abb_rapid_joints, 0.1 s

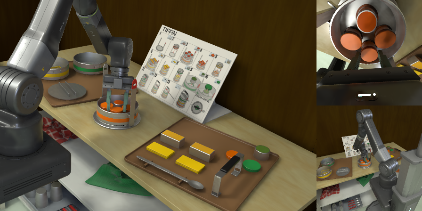R joints -18 46 97 -10 53 -20, 470 32 823, -21 -22 -95, 72 -70 0, 49. Torso joints 434. Base. Camera -431 -1011 1552, 65 60 -46, 71 -69 10
MoveAbsJ [-17.9,46.2,97.2,-10.3,52.9,-20.4], vmax, fine, tool0;
g_MoveTo 48.9;
Set_torso [433.8];
Set_base [0.0,0.0,0.0];

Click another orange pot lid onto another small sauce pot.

MoveAbsJ [-17.6,46.1,98.0,-10.2,51.4,-20.5], vmax, fine, tool0;
g_MoveTo 36.0;
Set_base [-0.2,0.0,0.0];
